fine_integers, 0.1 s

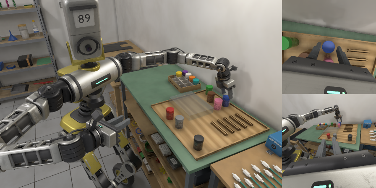R 370 -134 268, 0 99 -17, 100 0 0, 21. L 536 557 85, 19 28 -94, 83 -56 0, 52. Base. Camera 777 -518 705, -55 66 -51, 79 62 -5
37024,-13399,26815,-13380,-13335,-11221,2091,53635,55666,8502,-26028,-13732,-4584,5185,0,0,0

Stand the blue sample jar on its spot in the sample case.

37027,-13396,26822,-13383,-13340,-11234,2091,53634,55666,6602,-26035,-13723,-4588,5185,1,2,-3
